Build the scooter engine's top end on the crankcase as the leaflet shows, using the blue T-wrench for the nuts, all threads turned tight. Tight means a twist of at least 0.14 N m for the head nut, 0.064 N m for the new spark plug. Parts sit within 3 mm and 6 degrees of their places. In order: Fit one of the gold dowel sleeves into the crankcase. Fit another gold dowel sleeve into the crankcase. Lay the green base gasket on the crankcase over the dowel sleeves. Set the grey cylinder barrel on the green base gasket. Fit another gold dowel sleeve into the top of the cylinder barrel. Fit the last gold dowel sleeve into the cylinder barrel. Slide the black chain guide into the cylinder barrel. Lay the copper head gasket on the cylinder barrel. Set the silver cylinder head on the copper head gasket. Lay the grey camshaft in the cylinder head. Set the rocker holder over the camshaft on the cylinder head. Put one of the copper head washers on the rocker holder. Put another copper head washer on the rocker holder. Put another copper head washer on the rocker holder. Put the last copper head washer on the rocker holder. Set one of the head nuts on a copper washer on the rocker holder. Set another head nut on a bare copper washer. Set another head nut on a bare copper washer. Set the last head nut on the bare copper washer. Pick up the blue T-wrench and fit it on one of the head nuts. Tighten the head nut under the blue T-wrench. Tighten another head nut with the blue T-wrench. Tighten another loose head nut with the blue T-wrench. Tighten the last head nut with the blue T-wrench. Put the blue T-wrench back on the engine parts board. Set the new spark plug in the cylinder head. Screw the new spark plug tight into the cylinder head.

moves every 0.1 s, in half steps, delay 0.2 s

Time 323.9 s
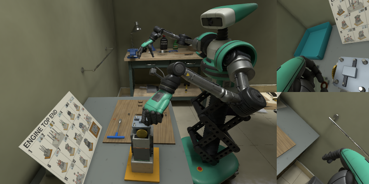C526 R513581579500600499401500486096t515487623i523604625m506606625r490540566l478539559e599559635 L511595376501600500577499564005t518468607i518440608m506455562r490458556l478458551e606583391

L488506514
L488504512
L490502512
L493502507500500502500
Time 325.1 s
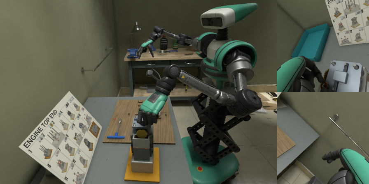C526 R513581579500600499401500486096t515487623i523604625m506606625r490540566l478539559e599559635 L507598380500600500577500564005t518468607i518440608m506455562r490458556l478458551e604586393

L500508500
L500510500
L500508502
hold
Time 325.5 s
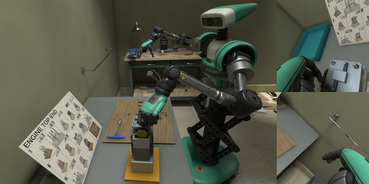C526 R513581579500600499401500486096t515487623i523604625m506606625r490540566l478539559e599559635 L507599380500600500577500564005t518468607i518440608m506455562r490458556l478458551e604586393

L500502500t499495497i501506497r500499500
Lt500498499i501502499r500499500
Lt500501500i500499500r500501500
Lr500501500
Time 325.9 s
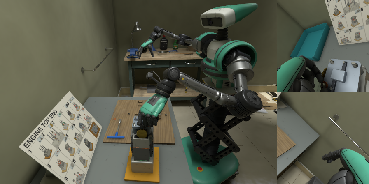C526 R513581579500600499401500486096t515487623i523604625m506606625r490540566l478539559e599559635 L507600380500600500577500564005t518468607i518440608m506455562r490457556l478458551e604586393

Lt500503500i499498500
Lt500506501i499493500m500501504r500501504l500502503
Li499493500m500502507l500501503
Lt500503500m500502507r500503504l501502506
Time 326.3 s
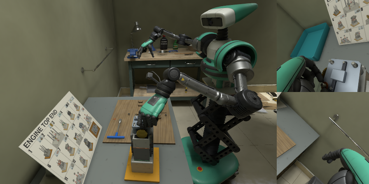C526 R513581579500600499401500486096t515487623i523604625m506606625r490540566l478539559e599559635 L507600380500600500577500564009t517470607i518438608m506455563r490458556l478458551e604586393

Lt500501499m500500506r500501505l501501504
Lm500500505l500500502
Lr500499503l500500502
Lr500500502
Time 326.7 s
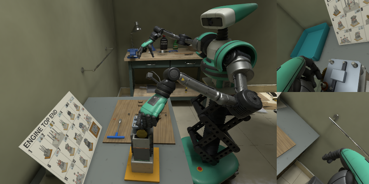C526 R513581579500600499401500486096t515487623i523604625m506606625r490540566l478539559e599559635 L507600380500600500577500564015t517474607i517432608m506457572r490460563l479460557e604586393

Lr500500502
Ll500500501
hold
L500496500
L500478500l501500501
L501462504498500498500
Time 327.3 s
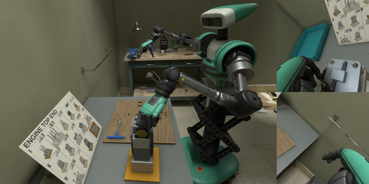C526 R513581579500600499401500486096t515487623i523604625m506606625r490540566l478539559e599559635 L507600380500600500577500564015t517474606i517432608m506457574r490460566l478460559e604586393

L501458518498508498500
L501466538500518498500
L501486559502526500500
L502504575502534500500
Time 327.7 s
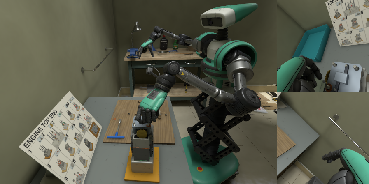C526 R513581579500600500401500486096t515487623i523604625m506606625r490540566l478539559e599559635 L507593382501600499580500561015t517474606i517432608m506457574r490460566l479460560e602584393

L503512581500538500500
L501512581500538500500
L501512581502538500500
L501512581502538500500
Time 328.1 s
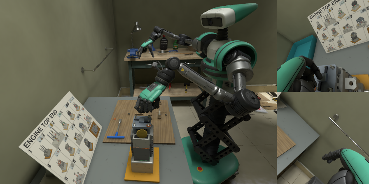C526 R513581579500600500401500486096t515487623i523604625m506606625r490540566l478539559e599559635 L507594398501600498592500539015t517474606i517432608m506457574r490460566l479460560e602587394

L503512581502538500500
L504512583502538500500
L503512581502538500500
L503512581502538500500
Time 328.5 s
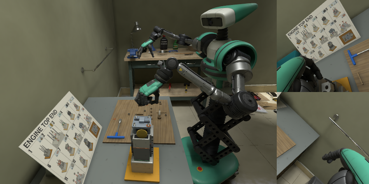C526 R513581579500600500401500486096t515487623i523604625m506606625r490540566l478539559e599559635 L507596416500600499599500511015t517474606i517432608m506457574r490460566l479460560e601590396

L501512581502538500500
L501512581502538500500
L503512581502536500500
L503512581502536500500
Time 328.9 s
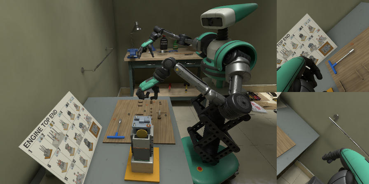C526 R513581579500600500401500486096t515487623i523604625m506606625r490540566l478539559e599559635 L508599434500600499598499482015t517474606i517432608m506457574r490460566l479460560e597594399

L503510581500538500500
L503510581500538500500
L501512581502538500500
L501512581502538500500
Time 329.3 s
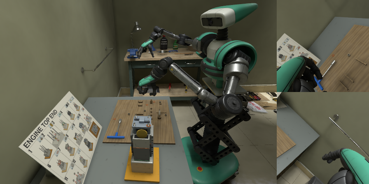C526 R513581579500600500401500486096t515487623i523604625m506606625r490540566l478539559e599559635 L508602452500600499590499456015t517474606i517432608m506457574r490460566l479460560e590596405

L503512581502538500500
L503512581502536500500
L503512581502536500500
L501512579500538500500
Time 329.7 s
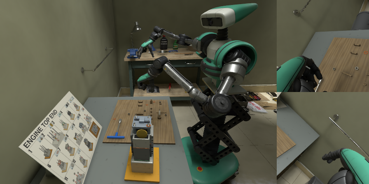C526 R513581579500600500401500486096t515487623i523604625m506606625r490540566l478539559e599559635 L508604469501600499573499432015t517474606i517432608m506457574r490460566l479460560e583599413

L501512581500538500500
L503510581502538500500
L503510581502538500500
L503512581502536500500
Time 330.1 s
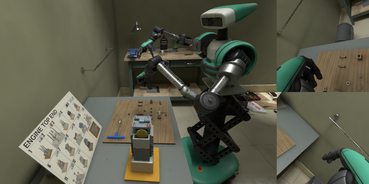C526 R513581579500600500401500486096t515487623i523604625m506606625r490540566l478539559e599559635 L508607485501600498555498416015t517474606i517432608m506457574r490460566l479460560e577600420

L503518581502536500500
L502528577502536502500
L502556565500530502500
L501582549500522500500
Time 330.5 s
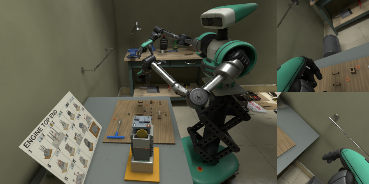C526 R513581579500600500401500486096t515487623i523604625m506606625r490540566l478539559e599559635 L509611505501600499526499403015t517474606i517432608m506457574r490460566l479460560e569600435

L501600526502512500500
L501606508
L502604498
L502598498500500502500
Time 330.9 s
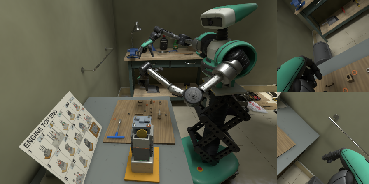C526 R513581579500600499401500486096t515487623i523604625m506606625r490540566l478539559e599559635 L509629514501600499512499401015t517474606i517432608m506457574r490460566l479460560e571605440

L502578500
L502554500
L502528498
L500510498
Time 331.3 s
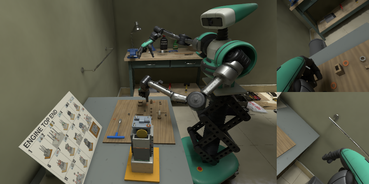C526 R513581579500600499401500486096t515487623i523604625m506606625r490540566l478539559e599559635 L509648514501600499511499401015t517474606i517432608m506457574r490460566l479460560e575610440

hold
hold
L504510509
L505522517502500500500
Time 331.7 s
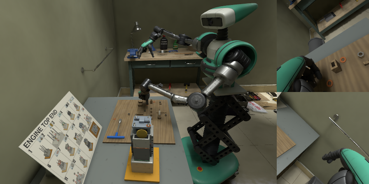C526 R513581579500600499401500486096t515487623i523604625m506606625r490540566l478539559e599559635 L509651513500600499512499401015t517474606i517432608m506457574r490460566l479460560e576611440

L503528516
L501526508
L500522502
L500516500
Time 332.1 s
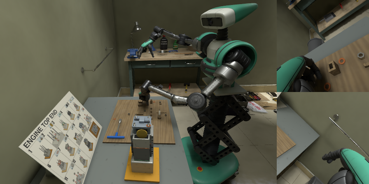C526 R513581579500600499401500486096t515487623i523604625m506606625r490540566l478539559e599559635 L510655516501600500512500401015t517474606i517432608m506457574r490460566l479460560e576612443

L502510500
hold
hold
Lt500497500i500502500
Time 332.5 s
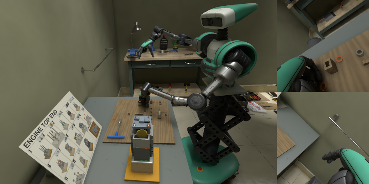C526 R513581579500600499401500486096t515487623i523604625m506606625r490540566l478539559e599559635 L510658516500600500512500401015t517474606i517432607m506457574r490460566l479460560e577613443

Lt500495500i501505500
L500500498
Lt500497500i500504501
Li500504501
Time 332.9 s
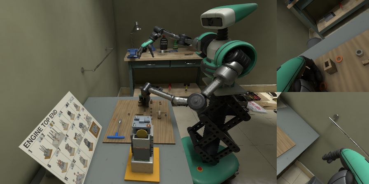C526 R513581579500600499401500486096t515487623i523604625m506606625r490540566l478539559e599559635 L510658516500600500512500401009t518470606i518436607m506457574r490460566l479460560e577613443

L500500500t500498500i500505500
Lt500498500i501505500
Lt500497500i501505500
Lt500499499i500502499
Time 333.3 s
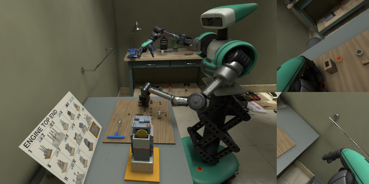C526 R513581579500600499401500486096t515487623i523604625m506606625r490540566l478539559e599559635 L510658516500600500512500401005t517469607i518440608m506457574r490460566l479460560e577613443

Lt501496497i501504497m500500498r500500498l500500498
Lt501493496i501506496m500500497r500500497
Lm500500497r500500497l500500497
Lm500500497r500500497
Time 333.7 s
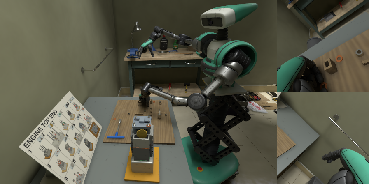C526 R513581579500600499401500486096t515487623i523604625m506606625r490540566l478539559e599559635 L510658516500600500512500401005t518468607i518440608m506457572r490460564l479460558e577613443

Lm500500497r500500497l501499498
Lm500500497r500500497l501499498
hold
L500500500m500500497r500500497l500500498
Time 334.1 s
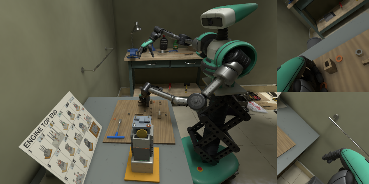C526 R513581579500600499401500486096t515487623i523604625m506606625r490540566l478539559e599559635 L510658516500600500512500401005t517468607i518440608m506457568r490460560l479459555e577613443

L500494500
L500484500t501495497i501506497m500500497r500499498l500500498
L500470500t501497498i501503499m500499498l500499498
L500462500t500498498r499498499l500499499
L498462500m500499501r499498500
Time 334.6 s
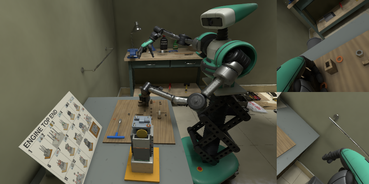C526 R513581579500600499401500486096t515487623i523604625m506606625r490540566l478539559e599559635 L510656516500600500512500401005t518468607i518440608m506457564r491460558l479459553e577612442

L500466500i500503498l500500501
L500480502r500500501
hold
L500500500
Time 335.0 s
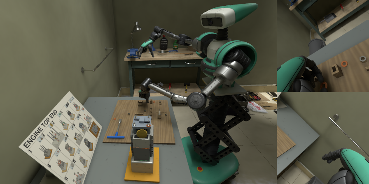C526 R513581579500600499401500486096t515487623i523604625m506606625r490540566l478539559e599559635 L510649516500600500512500401005t518468607i518440608m506455565r490458558l478459552e575611441

hold
L501498496
L501490482
L499480464500496500500
L499470439500492500500
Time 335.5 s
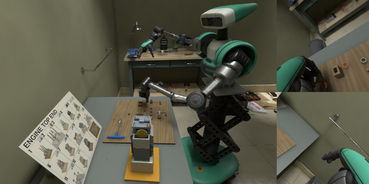C526 R513581579500600499401500486096t515487623i523604625m506606625r490540566l478539559e599559635 L510648516500600500512500401005t518468606i518440608m506455565r490458558l478459553e575610440

L499460419500488500500
L499454409500488500500i501504498m500501501
L497452407500488500500t500498498
L498454405500488500500t500497498i501505497m500500499r500499499l500500499
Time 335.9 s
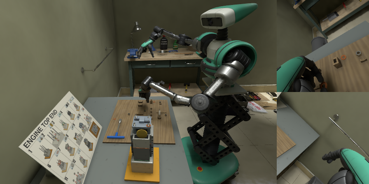C526 R513581579500600499401500486096t515487623i523604625m506606625r490540566l478539559e599559635 L510641501500600500518500402005t518468606i518440608m506455565r490458558l478459553e579609429

L498452405500486500500t500496498i501506497m500499498r500499498
L498452405500486498500i501507497m500499498
L496454405500488498500t500495497i501507496
L496452405500488500500m500500499l500500499
